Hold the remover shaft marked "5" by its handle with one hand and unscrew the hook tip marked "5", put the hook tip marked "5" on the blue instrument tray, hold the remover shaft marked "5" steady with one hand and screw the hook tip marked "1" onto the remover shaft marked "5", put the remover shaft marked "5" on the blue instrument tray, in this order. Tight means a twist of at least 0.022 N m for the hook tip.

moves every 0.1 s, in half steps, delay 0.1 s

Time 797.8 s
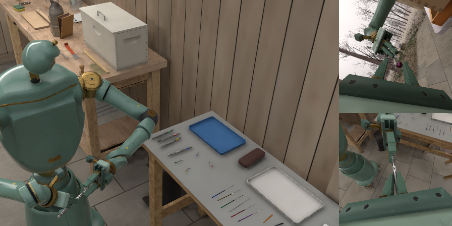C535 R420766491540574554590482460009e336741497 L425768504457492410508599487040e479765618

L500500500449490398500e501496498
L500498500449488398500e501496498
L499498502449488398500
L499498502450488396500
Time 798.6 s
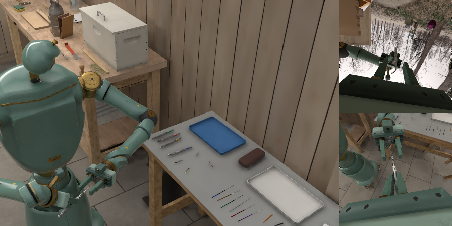C535 R420766491540574554590482460009e336741497 L425768504456491411588477459040e479766619

L499500502449488398500
L499500502449490398500
L499498502449490398500
L500498500448488397500
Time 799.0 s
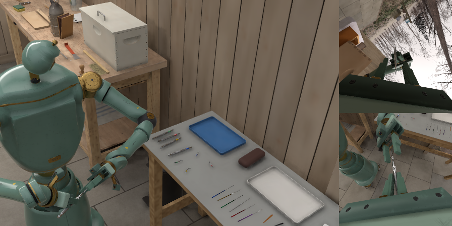C535 R420766491540574554590482460009e336741497 L425768504456491411546413486040e477770620

L499500502449488398500
L499498502449488398500
L499498502450490400500
L499500502450490400500
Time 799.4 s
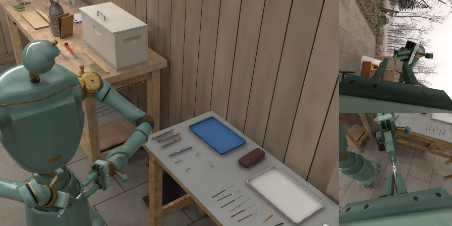C535 R420766491540574554590482460009e336741497 L425768504456491411473406522040e475774620

L500498500449490398500
L499498502449490398500
L499498502449490398500
L499500502450490400500
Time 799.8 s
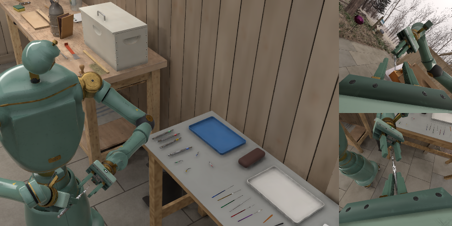C535 R420766491540574554590482460009e336741497 L425768504456492411418462544040e475773620

L499500502448490399500
L500500500449488398500
L500498500461490421500
L497498501481496461500
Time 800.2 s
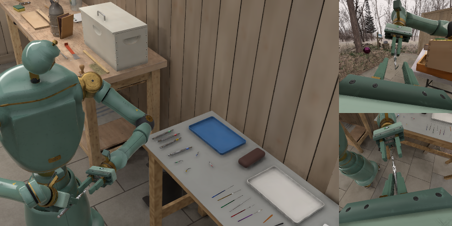C535 R420766491540574554590482460009e336741497 L425768504457492410417542536040e475774621

hold
hold
L499498502499500502460
hold
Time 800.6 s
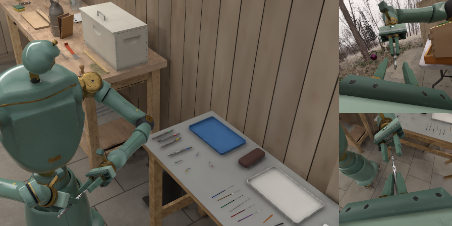C535 R420766491540574554590482460009e336741497 L425768504456492410421551534040e475774621

L500498500500500500500
hold
L499500502503502507500
L499500502521504543500
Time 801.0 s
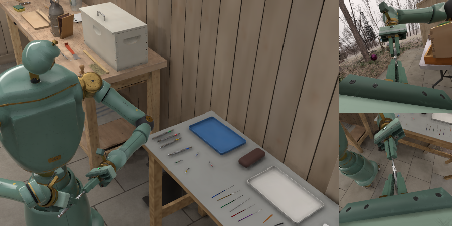C535 R420766491540574554590481460009e336741497 L425768503456492410421551534004e475774620

L499500502539508579500
L499498502548510599500
L499498502551512602500
L499498502551512602500
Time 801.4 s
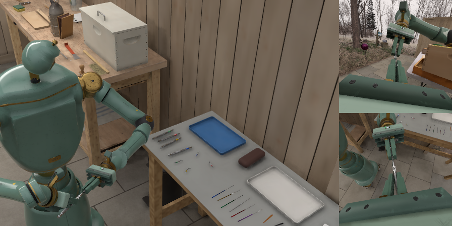C535 R420766491539574554590482460009e336741497 L425768504456491410411490544004e475774621

L499498502550512600500
L499500502550510600500
L499498502551510602500
L499498502551512602500
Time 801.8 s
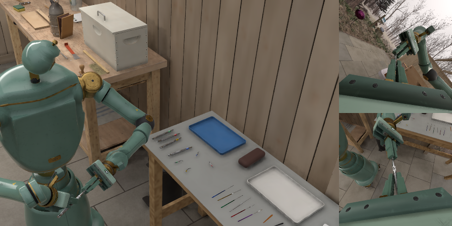C535 R420766491539574554590482460009e336741497 L425768504456491410450420532004e475774621

L499498502549512601500
L499498502549512601500
L497498501551512602500
L499498502551512602500
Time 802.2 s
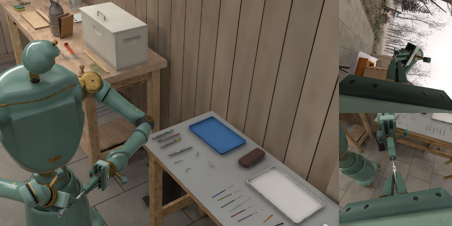C535 R420765491540574554590482460009e336741497 L425768504456491411522402499004e475773620

L499498502551510602500e509484496
L499498502549510601500e513476494
L499496502549512601500e514470492
L499496502549512601500e513472494
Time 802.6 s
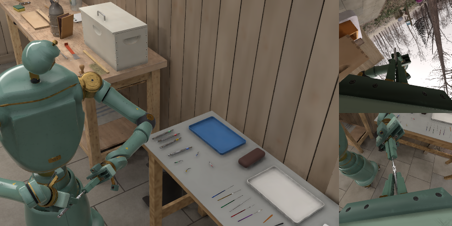C535 R420765491540574554590481460009e336741497 L425768504457491410580450467004e478769619

L499496502551510602500
L497498501551510602500e507486497
L499498502549512601500e505486496
L499498502548512603500
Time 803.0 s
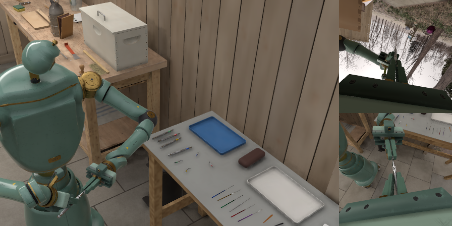C535 R420765491540574554589481459009e336741497 L425768504457492410585531456004e479766619

L499498502551510602500
L499498502551510602500e501498498
L499498502549510601500
L499498502550510604500e500500500
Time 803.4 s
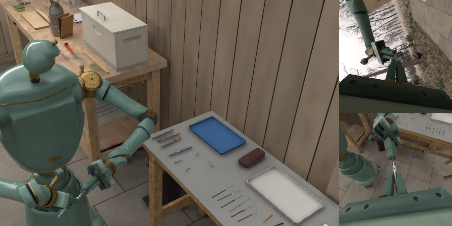C535 R420766491540574554589481459009e336741497 L425768504457492410535591475004e479765619

L499498502550512604500e501498498
L499498502550512604500
L499498502551510602500
L499498502551510602500e501496498
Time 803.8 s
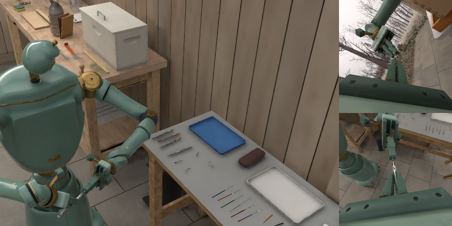C535 R420766491540574554589481459009e336741496 L425768504456492410461591511004e480765618

L499498502546510595500
L499500502529506561500
L499500502511502525500
hold
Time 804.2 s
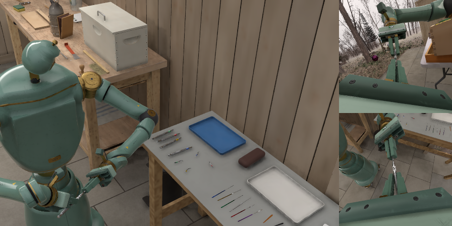C535 R420766491540575554590482459009e336741496 L425768504456492410421552534004e480765618

hold
L497498501501500498536
Le502494497
hold
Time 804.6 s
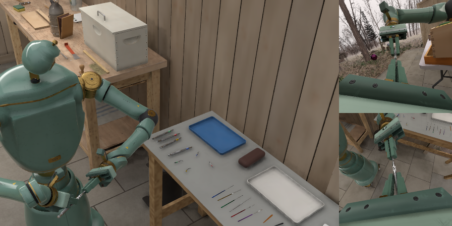C535 R420766491540574554590482460009e336741496 L425768504456492410421551534017e480764618

hold
L499498502495500492500
L502498501478496459500
L500500500461492421500
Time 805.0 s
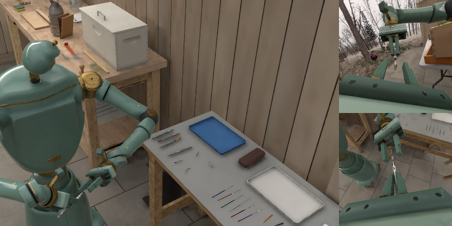C535 R420766491540574554590481460009e336741496 L425768504456492410424556532040e480764618

L499500502452490401500
L499498502449490398500e499504502
L499498502449490398500
L499500502449488398500e500500500
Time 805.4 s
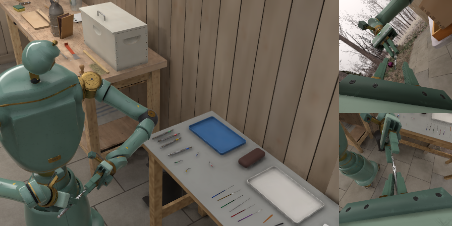C535 R420766491540574554590482460009e336741496 L425768504456492410480598501040e479766619

L499500502449488398500
L500498500449490398500
L500498500450490396500e497504501
L499498502449488398500
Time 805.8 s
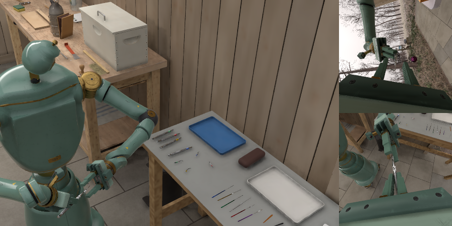C535 R420766491540574554590481460009e336741496 L425768504456491410552579467040e479766619

L498498503449488398500e496506502
L499498502449490398500
L500498500449490398500e496510502
L500500500449488398500e491522504
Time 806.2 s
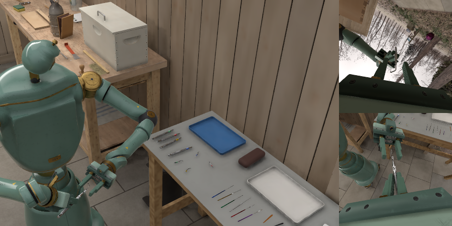C535 R420766491540574554590481460009e336741497 L425768504456491410589508456040e478768619

L499500502449488398500
L499498502449490398500
L499498502449490398500
L500500500449488398500
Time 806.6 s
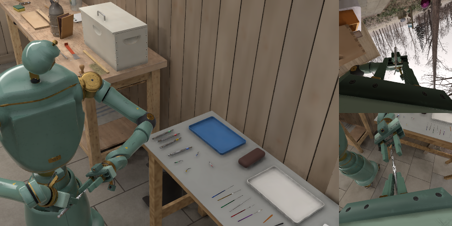C535 R420766491540574554590481460009e336741497 L425768504456491411568431474040e477771620

L499502502449488398500
L499500502451488399500
L499498502449490398500
L499498502448490399500
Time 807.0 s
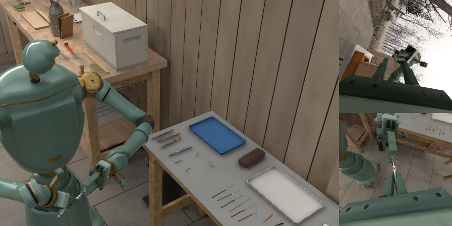C535 R420766491540574554590482460009e336741497 L425768504456492411501400509040e475773621

L500498500448490399500
L499500502450488400500
L499498502449488398500
L499498502449490398500
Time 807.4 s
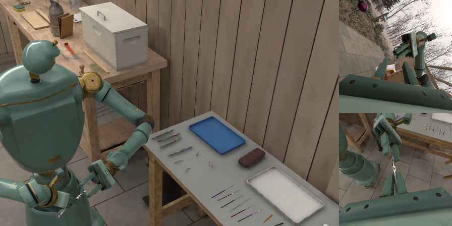C535 R420766491540574554590482460009e336741497 L425768504456491411434435539040e475774621

L500498500451490399500
L500500500451490399500
L499500502449490398500
L499498502451490406500
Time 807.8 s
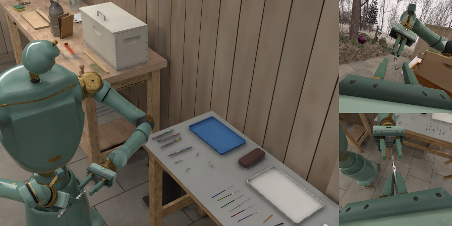C535 R420766491540574554590482460009e336741497 L425768504456492411411514543040e475774621

L496494502469494442500
L493490503489498479500
L495492504499500497500
hold
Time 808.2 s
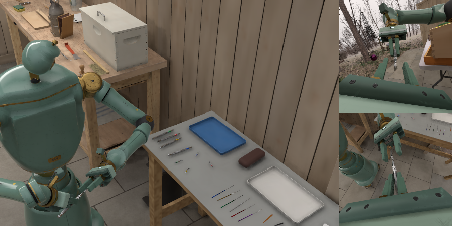C535 R420766491540574554590482460009e336741497 L425767504456492411421552534040e475774621

hold
hold
L500500500500500500460
hold
hold
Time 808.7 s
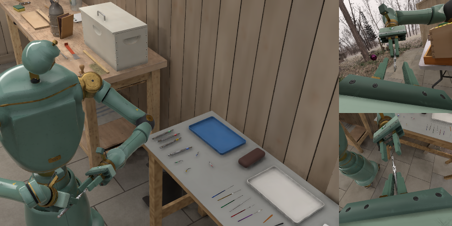C535 R420766491540574554590482460009e336741497 L425767504456492411421551534014e475773621

L499498502
hold
hold
L500498500512502523500
L502498501530506562500
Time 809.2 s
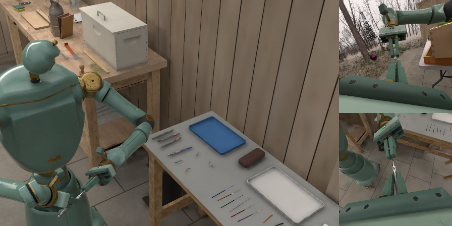C535 R420766491540574554590482460009e336741496 L425767504456492410418545536004e476773621

L503498499544510591500
L503498499549510601500
L503498499551510602500
L503500499551512602500
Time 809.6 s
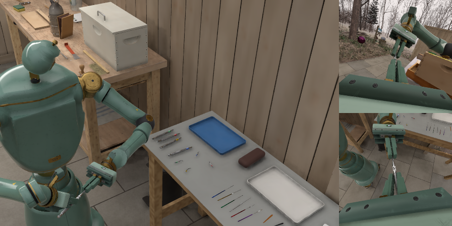C535 R420766491540574554590482460009e336741497 L426767504456492410416469544004e475773621

L503500499549512601500
L503502499550510600500
L502502501550510600500
L500502500549512601500
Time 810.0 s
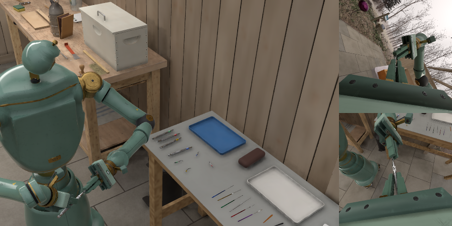C535 R420765491540574554590482460009e336741497 L426767503456491410466409525004e476773620

L500504500551512602500
L499504502551512602500
L497504501549512601500
L496502502549510601500e507490497
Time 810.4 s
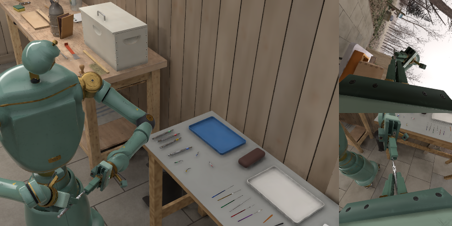C535 R420766491540574554590482460009e336741497 L426769503456491411541409490004e476772620

L496502502550510600500e507486497
L496502502551512602500e508484498
L495500504551512602500
L493500503551512602500e510478494
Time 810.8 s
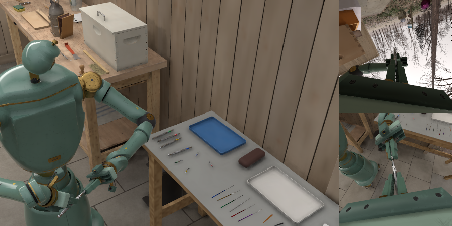C535 R420766491540574554589481459009e336741497 L426769504457491410587469461004e477770620

L493498503551510602500
L493496503549510601500e510478494
L495496504549512601500
L495496504549512601500
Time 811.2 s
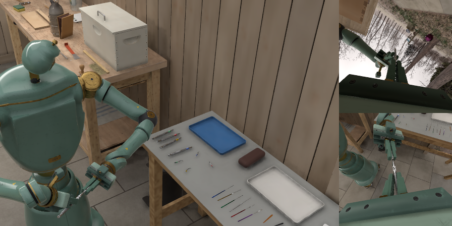C535 R420766491540574554589481459009e336741497 L425769504457491410576549459004e479766619

L495494504551512602500
L495494504549510601500
L496494502549510601500e496508502
L496494502551510602500
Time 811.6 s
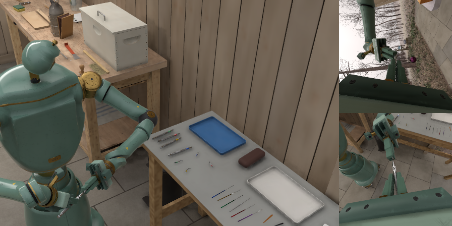C535 R420766491540574554589482459009e336741496 L424768504457492410516597484004e479767619

L499492502549512601500
L499492502548510603500
L502494501548510603500
L503494499551510602500
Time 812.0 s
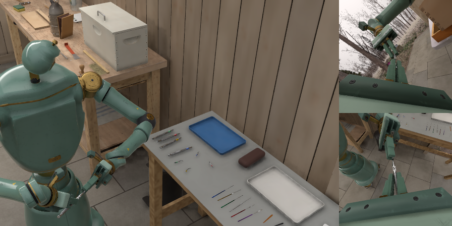C535 R420765491540574554589481459009e336741496 L424767504456492410445581520004e476772620

L502496501540508582500
L502496501519504539500
hold
L499498502500500500500
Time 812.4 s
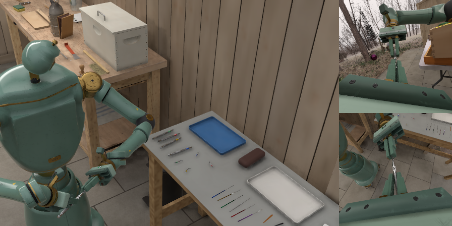C535 R420766491540574554590481459009e336741497 L425767504456492411421551534004e476773621

hold
hold
L501500503
L501500505
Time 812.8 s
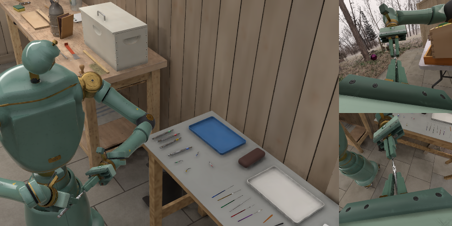C535 R420766491540574554590482460009e336741497 L425767504456492410421551534004e476773621

hold
hold
hold
L504500512
L511500528
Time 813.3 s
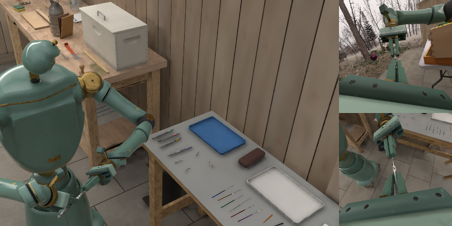C535 R420766491540574554590482460009e336741497 L425767506456492410421551534004e476773622

L525502552
L536506573
L540508585
L538506581
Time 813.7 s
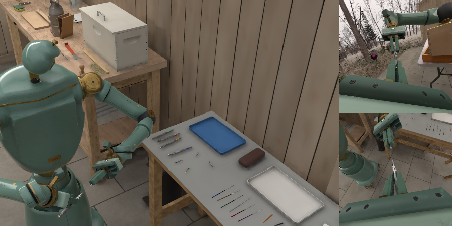C535 R420766491540574554590482460009e336741497 L431768517456493410421551534004e476775633

L523502551
hold
hold
hold
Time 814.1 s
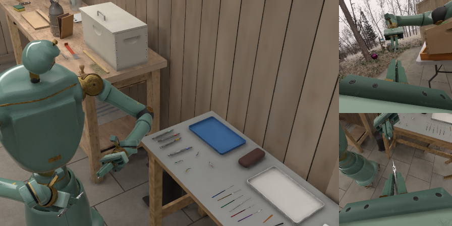C535 R420766491540574554590482460009e336741497 L435769526456492411421551534004e474779646

L544520496492484463500
L589542490484470425500
L614548493483466408500
L613542498487468408500
